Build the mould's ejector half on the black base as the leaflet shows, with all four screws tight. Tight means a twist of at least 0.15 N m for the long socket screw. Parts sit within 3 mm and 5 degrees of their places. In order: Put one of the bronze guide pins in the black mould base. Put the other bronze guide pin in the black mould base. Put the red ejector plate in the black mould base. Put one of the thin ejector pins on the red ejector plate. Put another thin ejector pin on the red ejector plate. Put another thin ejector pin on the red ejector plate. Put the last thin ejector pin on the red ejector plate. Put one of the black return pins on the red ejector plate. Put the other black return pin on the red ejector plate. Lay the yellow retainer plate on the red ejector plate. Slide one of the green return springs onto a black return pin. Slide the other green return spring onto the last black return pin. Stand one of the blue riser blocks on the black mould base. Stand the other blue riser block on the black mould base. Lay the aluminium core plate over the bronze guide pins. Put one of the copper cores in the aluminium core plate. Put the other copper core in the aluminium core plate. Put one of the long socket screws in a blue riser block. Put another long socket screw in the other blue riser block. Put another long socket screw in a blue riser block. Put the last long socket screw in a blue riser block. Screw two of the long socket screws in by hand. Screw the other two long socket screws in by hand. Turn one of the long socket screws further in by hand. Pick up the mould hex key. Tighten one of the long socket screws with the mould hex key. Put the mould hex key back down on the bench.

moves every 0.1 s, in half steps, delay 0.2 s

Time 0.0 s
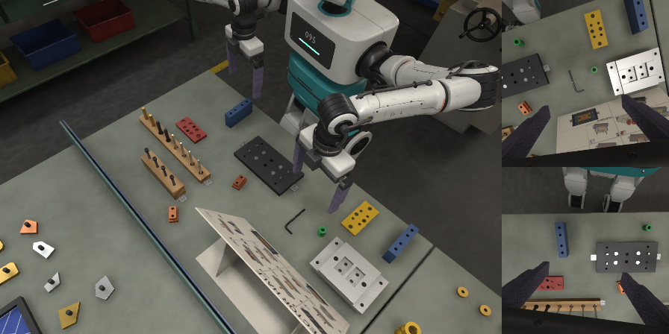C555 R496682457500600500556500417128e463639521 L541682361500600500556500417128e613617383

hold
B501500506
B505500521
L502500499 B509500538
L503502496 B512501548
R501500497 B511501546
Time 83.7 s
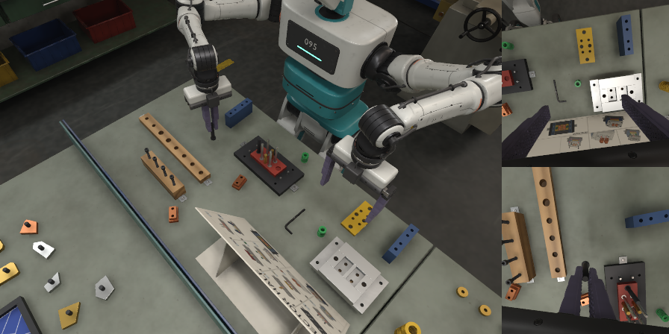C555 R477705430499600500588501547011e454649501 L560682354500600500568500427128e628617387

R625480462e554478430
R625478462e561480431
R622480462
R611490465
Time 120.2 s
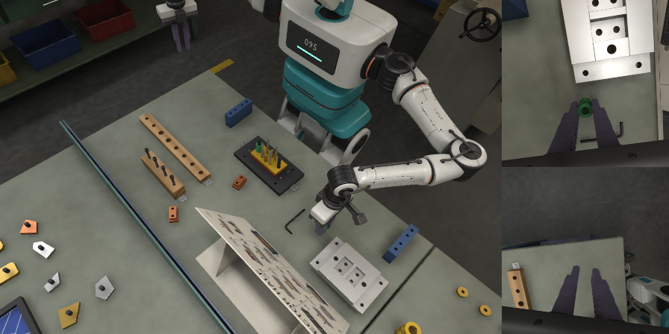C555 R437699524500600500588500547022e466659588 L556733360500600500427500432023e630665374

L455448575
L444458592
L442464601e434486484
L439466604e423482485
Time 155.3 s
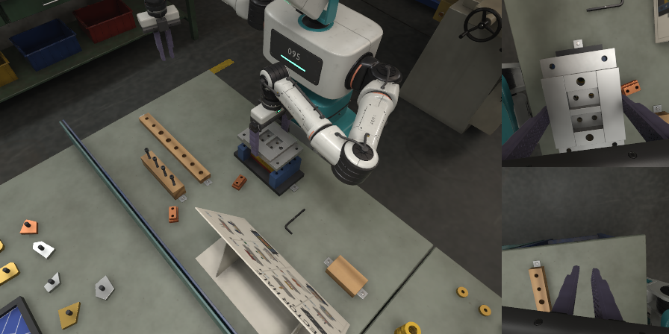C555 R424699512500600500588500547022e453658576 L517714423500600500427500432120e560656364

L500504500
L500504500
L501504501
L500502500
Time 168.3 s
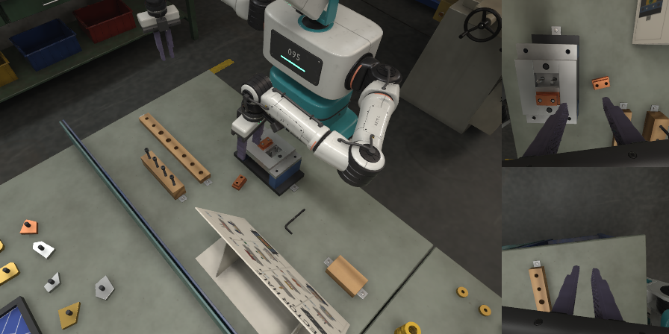C555 R424699512500600500588500547022e452659576 L496710409496600505443502418062e560655364

L491580486496496499500
L500584497
L500578500
L499560501
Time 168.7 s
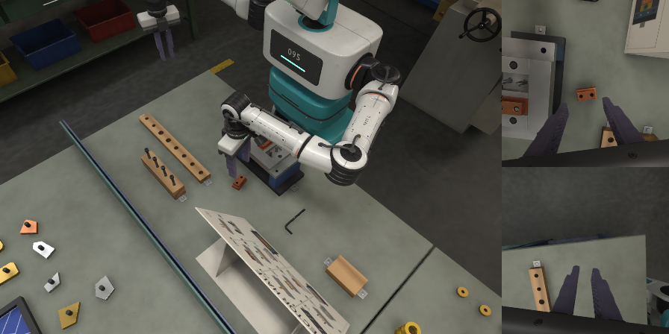C555 R424699512500600500588500547022e452659576 L493726404501600501447501415062e556662365

L499540501
L501520501
hold
hold
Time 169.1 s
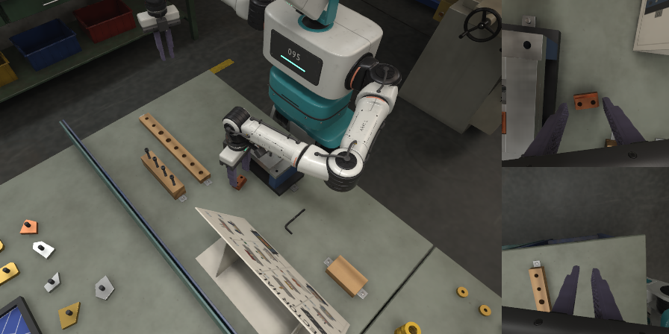C555 R424699512500600500588500547022e453659576 L493735405500600500447500415062e557667365

L497512497
L496524496500502500500
L499528499
L499524501e499506501
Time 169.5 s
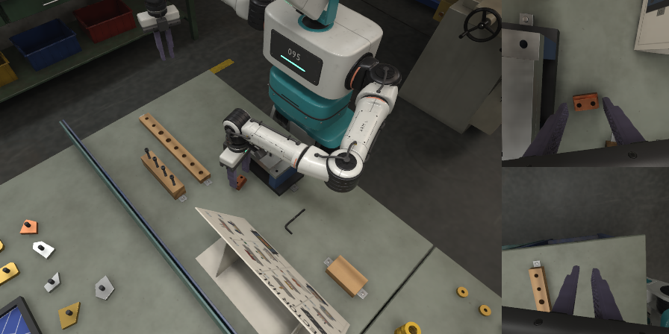C555 R424699512500600500588500547022e453659576 L492738404500600500447500415062e557668366

L499514501e500500500
L500504500
hold
L500500500500500500460
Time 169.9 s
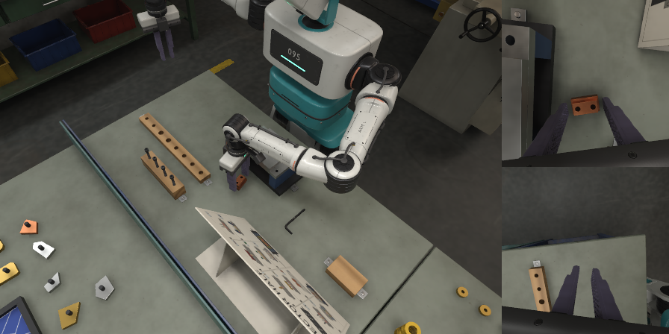C555 R424699512500600500588500547022e453659576 L492741404500600500446500416062e556669366

L500500500500500500460
L500500500500500500460
hold
L500500500500500500460
L500500500500500500490
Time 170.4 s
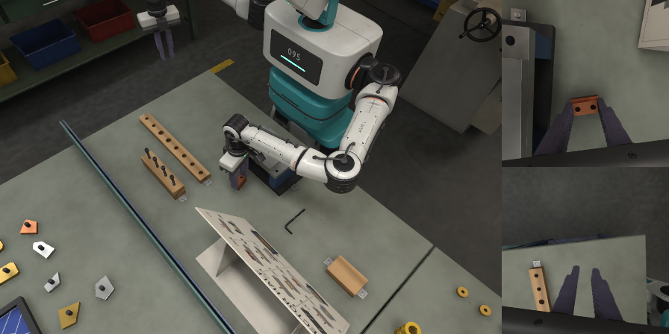C555 R424699512500600500588500547022e453659576 L492741404500600500446500416042e557669366

L500500500500500500490
L500500500500500500490
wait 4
L500476500
L500452500
L500430500
L500420500
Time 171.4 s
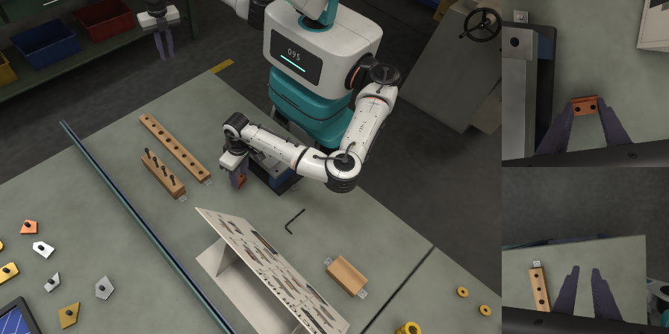C555 R424699512500600500588500547022e453659576 L492736404500600500446500416042e557667366

L499416499
L499416501
L500416503e497452503
L504420504
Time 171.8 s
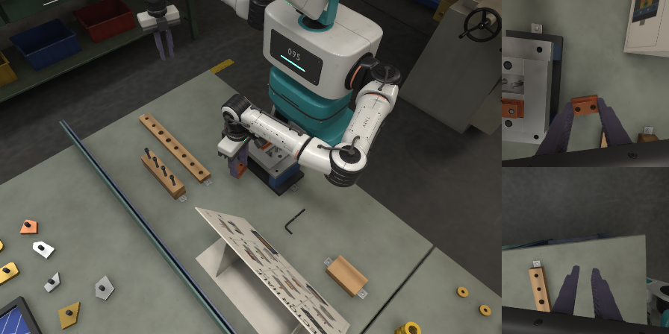C555 R424699512500600500588500547022e453659576 L492719404500600500446500416042e556659366

L526434515500506500500
L554454529500514500500
L579480544500522500500
L595500553500526500500
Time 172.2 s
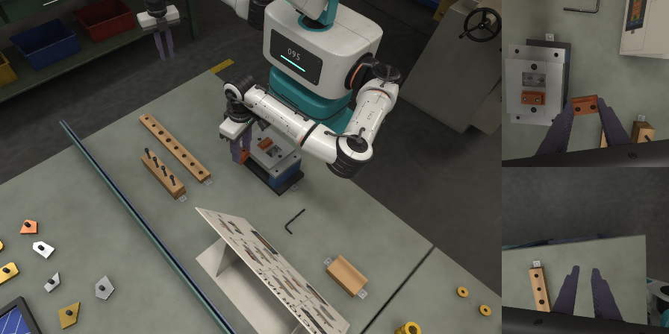C555 R424699512500600500588500547022e453659576 L498705408499600500442500418042e559651365

L591510551500524497500
L578514545500520497500e525498490
L550524528501512499500e515506495
L523528513501506499500e505516497
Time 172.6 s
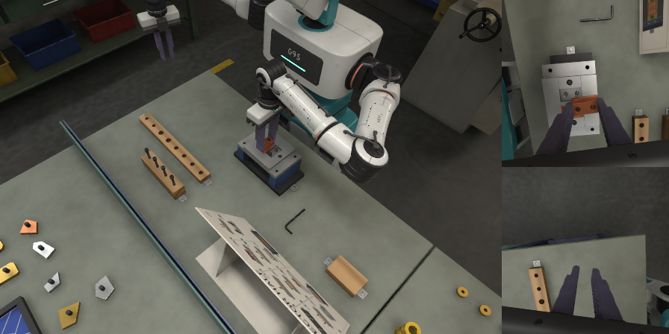C555 R424699512500600500588500547022e453659576 L517706418499600499429499430042e565652362

L507518504e501510499
L501506501
hold
hold
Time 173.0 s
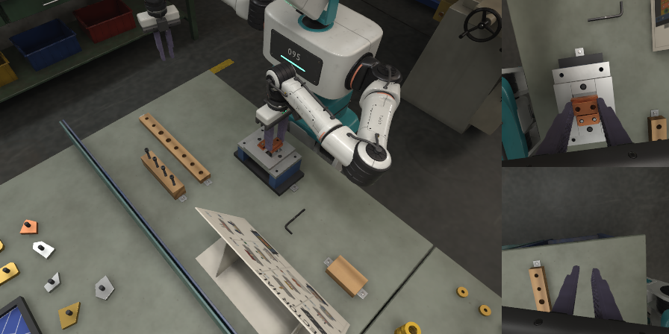C555 R424699512500600500588500547022e453659576 L520710420500600500427500432042e566654362

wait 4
L499500499
hold
hold
hold
L501500501
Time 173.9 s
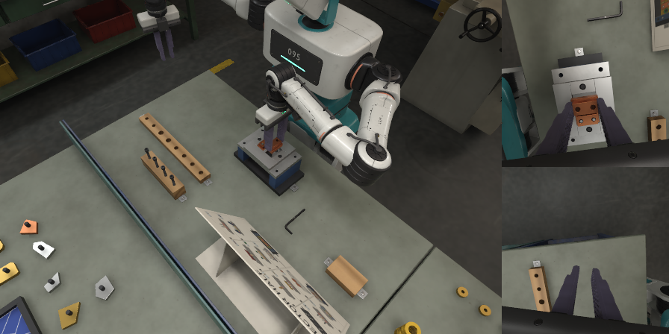C555 R424699512500600500588500547022e453659576 L520710420500600500427500432042e566654362

L501506501
L501510501
L501510501
L501508501
L500508500
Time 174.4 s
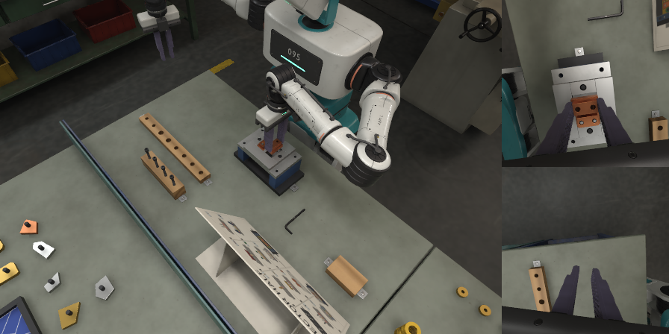C555 R424699512500600500588500547022e453659576 L520712420500600500427500432042e566655361

L500510500
L500510500
L500510500
L500510500
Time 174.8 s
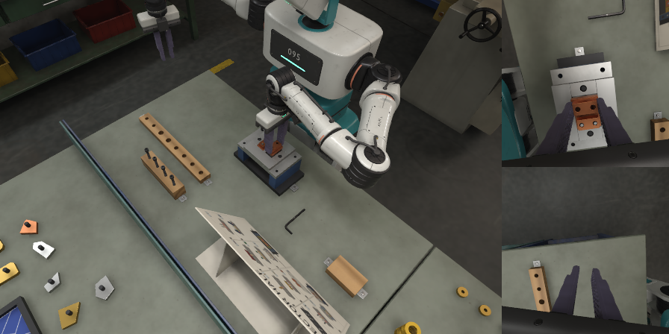C555 R424699512500600500588500547022e453659576 L520714420500600500427500432042e566656361

L500510500
L500508500
L500508500
L500510500
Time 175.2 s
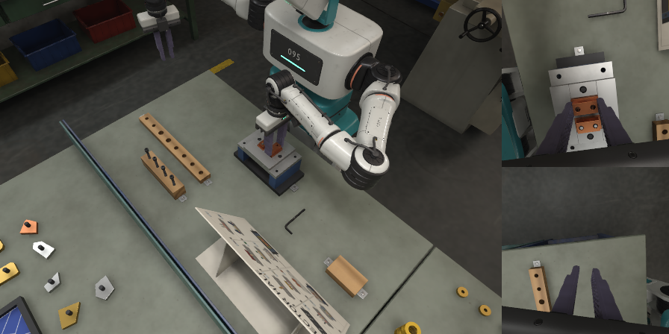C555 R424699512500600500588500547022e453659576 L520717420500600500427500432042e566658361

L500508500
hold
hold
L500500500500500500511
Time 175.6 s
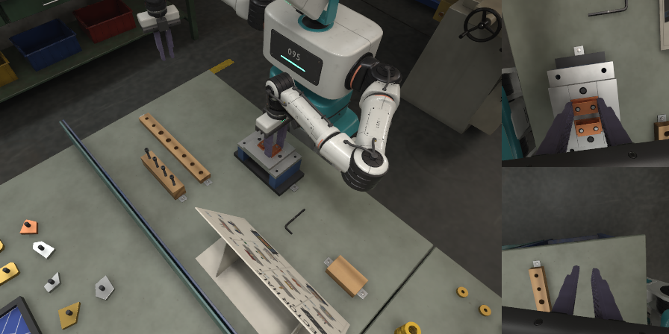C555 R424699512500600500588500547022e453659576 L520718420500600500427500432042e567659361

hold
hold
hold
R499502486500498500512 L501486499
R498508458500496500500 L501462499
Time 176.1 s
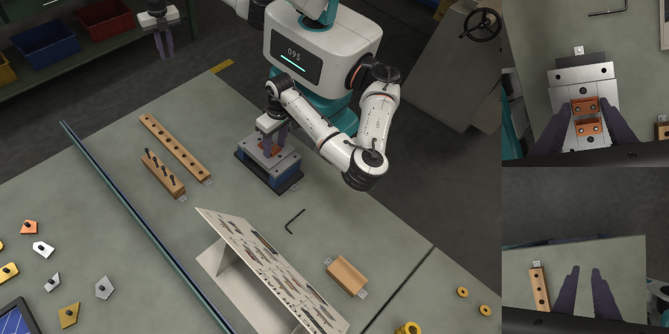C555 R424699512500600500588500547022e453659576 L520718420500600500427500432053e567659361

R494514425500494500500 L510446485
R491518396500492500500 L530446460
R492518377500490500500 L553460435
R491520372500490500500 L567476415
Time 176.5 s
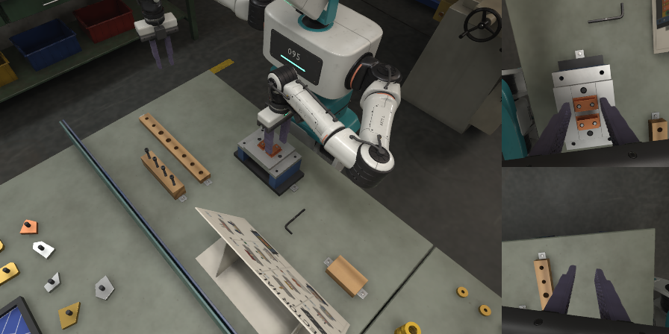C555 R422702497500600500586500551034e444658565 L523708416500600500427499432053e572654360

R491522372499490501500 L575486406
R490522373499490501500e466494384 L578490403
R490520373499488501500e476494385 L578490403
R488520372499488501500e486498380 L578490403
